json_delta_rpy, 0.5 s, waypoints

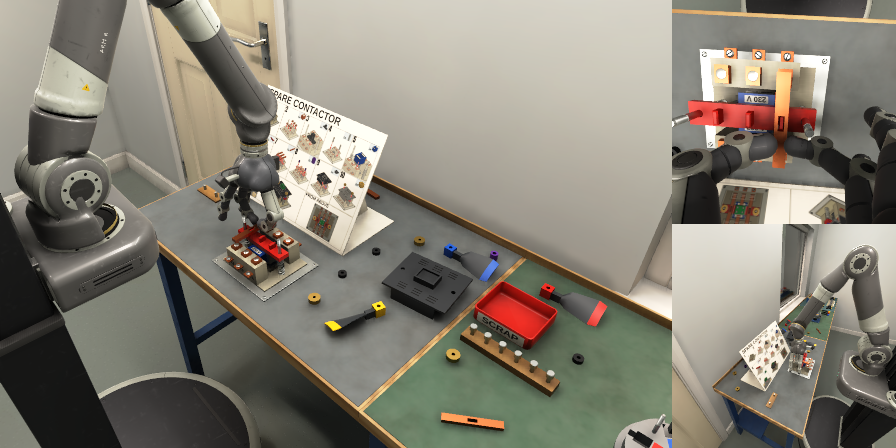R 411 -18 86, -12 -6 -99, -7 100 -5, 6, tips 0 -19 159, 30 95 176, 0 10 160, -30 95 176. Base. Camera -104 -890 831, 52 60 -60, 75 -66 -1

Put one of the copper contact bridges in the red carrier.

{"arm": {"position": {"x": 0.2, "y": 0.2, "z": -5.8}, "rotation": {"roll": 0.0, "pitch": -0.1, "yaw": 0.0}, "grip": 0.05, "thumb": {"thumb_x": 0.0, "thumb_y": -2.0, "thumb_z": 0.0}, "index": {"index_x": 0.0, "index_y": -0.2, "index_z": 0.1}, "middle": {"middle_x": 0.0, "middle_y": 1.5, "middle_z": 0.1}, "ring": {"ring_x": 0.0, "ring_y": -0.4, "ring_z": 0.2}}, "base": {"forward": -0.1, "left": 0.0, "turn_left": 0.0}}
